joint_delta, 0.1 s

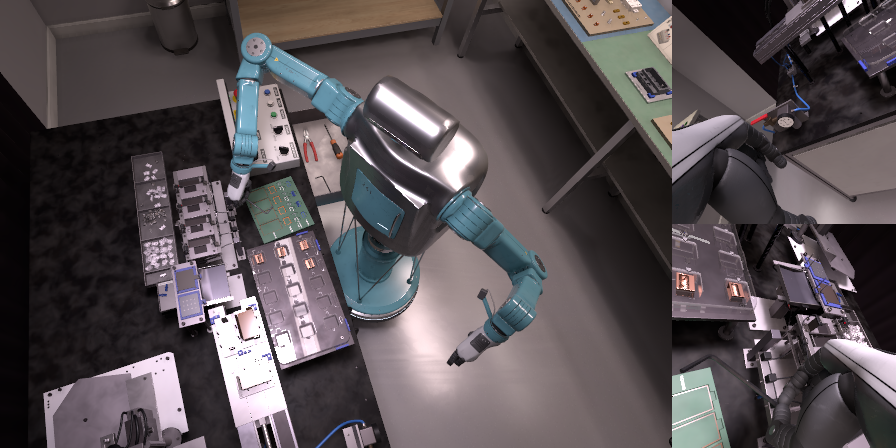R joints -42 103 29 127 66 -48 42, 396 -332 344, -20 -5 -98, 95 25 -21, 0, tips 17 39 106, 19 52 108, 7 45 63. L joints -28 36 67 139 71 -93 -2, 266 465 412, 0 0 -100, -100 -1 0, 39, tips 15 -10 124, 15 -84 125, 6 -44 74. Torso joints 308. Base. Camera 722 353 1634, -34 -29 -89, -74 67 6

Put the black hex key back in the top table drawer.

R499504501500500499503500t500507497i503488490m500500500 L500499500499500502498501t499501500i500501500m500500500 B498499427
